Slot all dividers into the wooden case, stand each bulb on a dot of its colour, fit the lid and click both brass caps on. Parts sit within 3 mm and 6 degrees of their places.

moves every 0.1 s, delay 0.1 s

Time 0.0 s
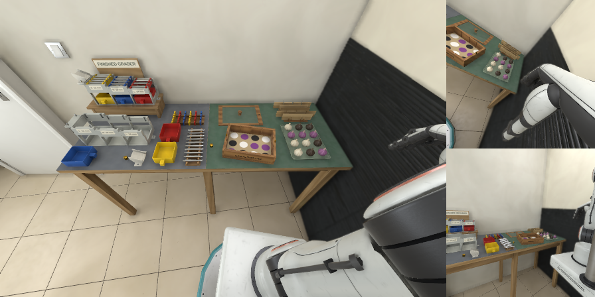C550 R639599319500600500515500599136t521485675i530648677m506649678r482650673l460647646e542525253

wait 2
Ri501500500m501500500r500485502l500497502
Ri503500500m502500500r501441491l502469509
Ri503500500m503500500r502417458l509424494
Rr503431425l510414454
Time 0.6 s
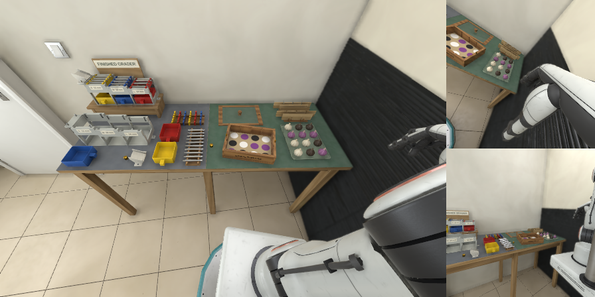C550 R639599319500600500515500599136t521485675i533648677m508649678r483588660l464608655e542525253

Rr502469435l506447436
Rl501487452
Rr501500492l499502479
Ri501498501r501500497l501501493
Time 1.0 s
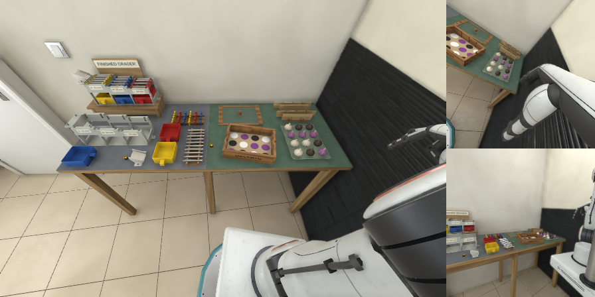C550 R639599319500600500515500599136t521484675i533648677m509649678r485557596l469555589e541525253

R498500504t500506501i501491501m500494500l501500495
R497500510t500511502i500486501m500488500
R494500522501499500500t500512501i500488500m500488500
R490500536t500513500i500490499m500488500
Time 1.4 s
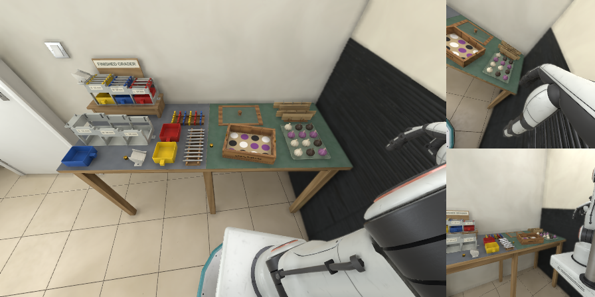C550 R638599323499600501515499599120t521495677i533634678m509638678r486557594l469555584e542525254

R487500547502499499500t500510500i500489500m500488500
R485500554503499499500t500511500i500488500m500488500
R484500557503499499500t500512500i500487500m500488500
R484500557503499499500t500510500i500488500m500488500
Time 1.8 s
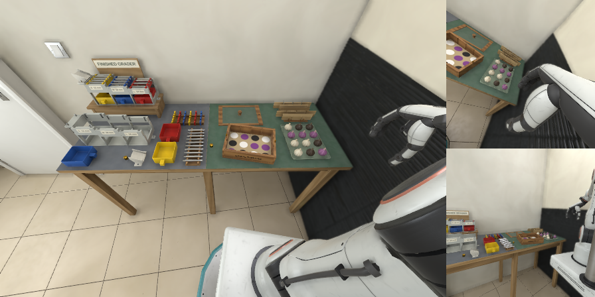C550 R632599346500600502513498599091t521509677i534619678m509623678r486557594l469555584e546525256

R484501557504499499500t500510500i500488500m500488500
R484500557504499499500t500510500i500488500m500488500
R484500557504499500500t500510500i500488500m500488500
R484500558504499500500t500510500i500488500m500488500
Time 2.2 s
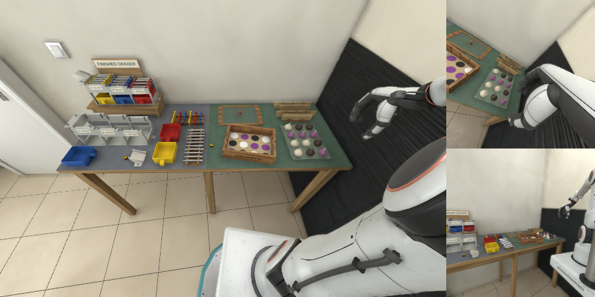C550 R625599370500600505511495599062t521522677i534604678m509607678r486557594l469555584e552526263

R484501557505499499500t500510500i500488500m500488500
R484500556505499499500t500510500i500488500m500488500
R484500557504499499500t500511500i500487500m500488500
R485500557504499499500t500511500i500492500m500488500
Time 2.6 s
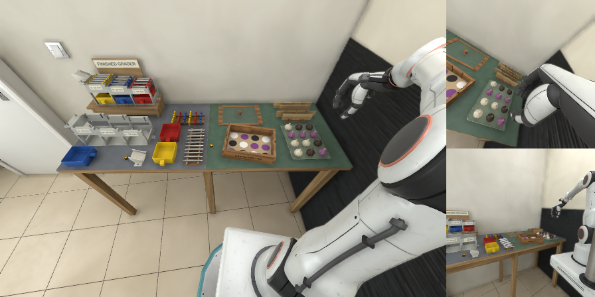C550 R618600395501600508510492599034t522534677i534588678m509592678r486557594l469555584e558529274

R485500557504499499500t500512500i500494500m500493500
R485499557504499499500t500512500i500497500m500494500
R485500553504499500500t500502499i500497499m500498499
R486500548504499500500t501510497i499493498m500492498r500501497l501501498
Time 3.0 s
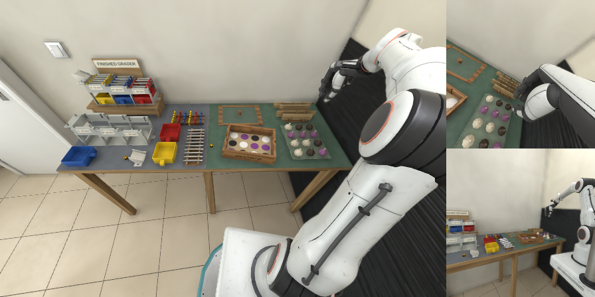C550 R611600420501599511508489599014t522547677i534582678m509583678r486557594l469555584e563535289

R490499538t500504500i500499500m500499500r500501500l501500500
R494499524503500499500t500508498i499498499m500498499r500500499l501500499
R497498512t501513496i499495498m500495497r499501496l500501497
Rt499498500i500502500m500501500r500500501l500500501
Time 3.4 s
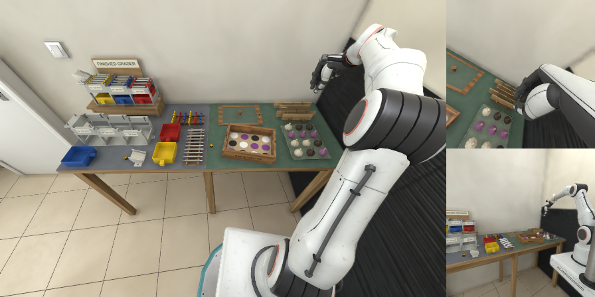C551 R608601432501599513507487599000t522557674i533577676m509579676r486557591l470556582e564540297

Rt500501500i500500501m500499500r499500500l500500501
Rt500505499i500498500m500498500r500501497l500500497
Rr500500496l501501496
R500499499t499494503i501504501m500504502r500500503l500500502
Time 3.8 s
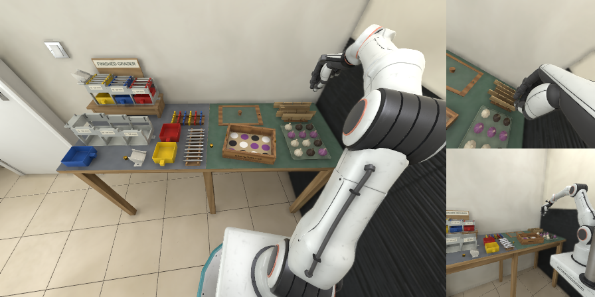C551 R608601432501599514507486599000t522561673i533576677m509576676r486558588l470556580e564540297

Rt499491503r500500503l501498504
Rr500500503l500499503
R500498498r500500502l500500501
hold
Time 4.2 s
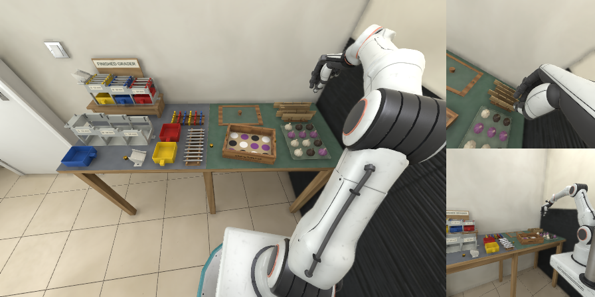C551 R608600432501599514507486599008t521552676i534581678m509581678r486557593l470555584e564540296

hold
R499499499
B501500500
B509497502
B522492506
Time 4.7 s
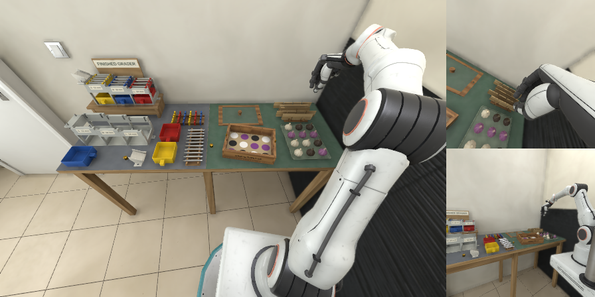C551 R608600432501599514507486599008t521552676i534581678m509581678r486557594l469555584e565540298

B537486510
B547483513
B553481514
B553482514
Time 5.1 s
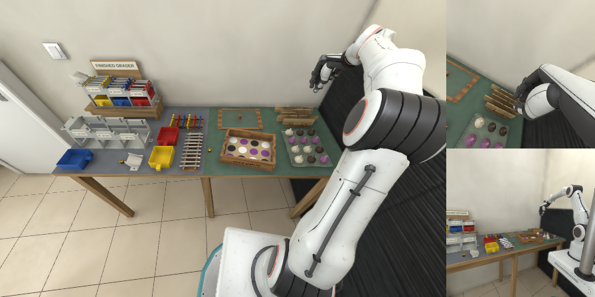C551 R612605437501599515507485599008t521552676i534581678m509581678r486557594l469555584e569544305

B548483513
B538486511
B525491508
B512496504
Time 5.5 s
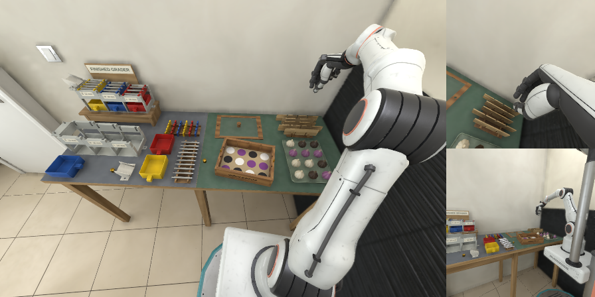C551 R609605434501599514507486599008t521552676i534581678m509581678r486557594l469555584e565544299

hold
hold
hold
hold
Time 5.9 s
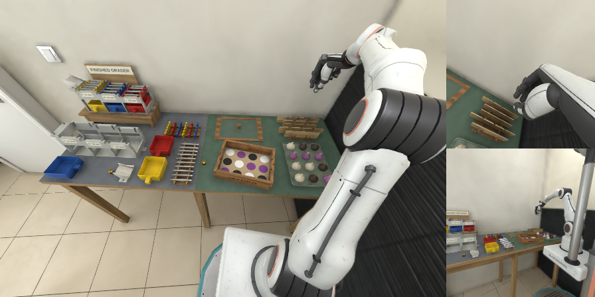C550 R610603435501599514506486599008t521552676i534581678m509581678r486557594l469555584e568542299

hold
hold
hold
R500501499
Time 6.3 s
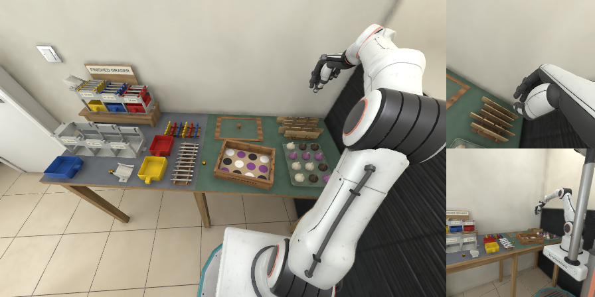C550 R610603435501599514506486599008t521552676i534581678m509581678r486557594l469555584e568543299

R500505499e500507501
R500512499e500514501
R499519499e500519500
R499524499e500521500
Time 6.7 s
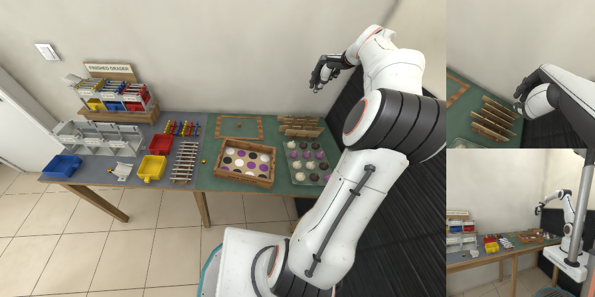C550 R608607435501599514507486599008t521552676i534581678m509581678r486557594l469555584e565546299

R500524499e500521500
R500521499e500521500
R500520498e500521500
R500519498e500521500
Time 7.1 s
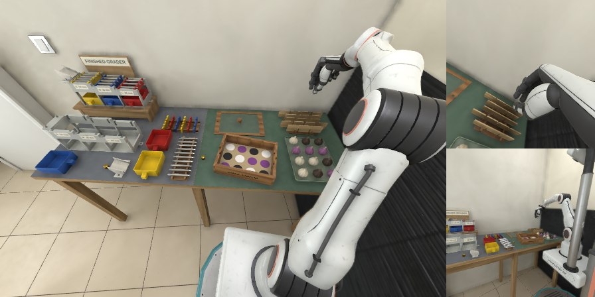C551 R608612433502599514508486599008t521552676i534581678m509581678r486557594l469555584e563550298

R500521499e500522501
R499519499e500522501
R499519499e500521501
R500519499e500521501
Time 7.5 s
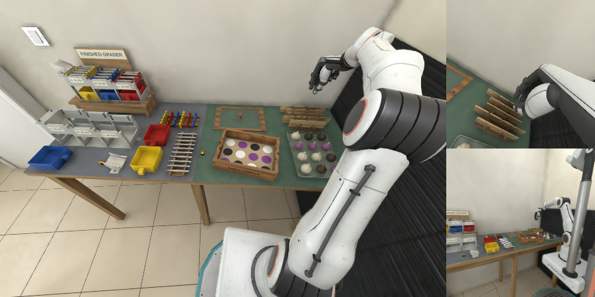C551 R608611429502599514508486599008t521552676i534581678m509581678r486557594l469555584e563549294

R500519499e500521501
R500515499e500522501
R500508499e500517500
R500502499
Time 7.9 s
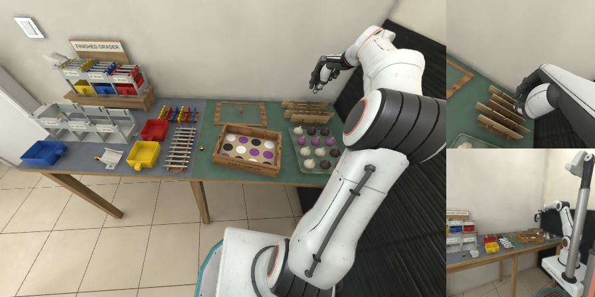C551 R612608431501599514508486599008t521552676i534581678m509581678r486557594l469555584e567547296

hold
hold
hold
hold
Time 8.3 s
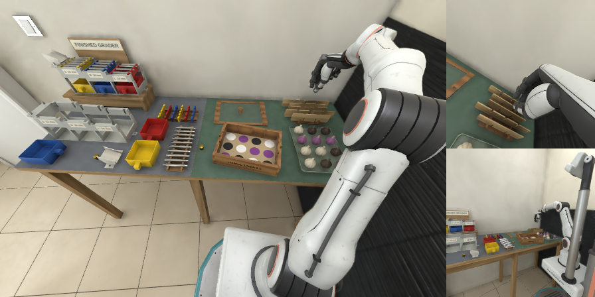C550 R608607432501599514507486599008t521552676i534581678m509581678r486557594l469555584e564546297

R500503504
R500507510
R501515519
R502521529
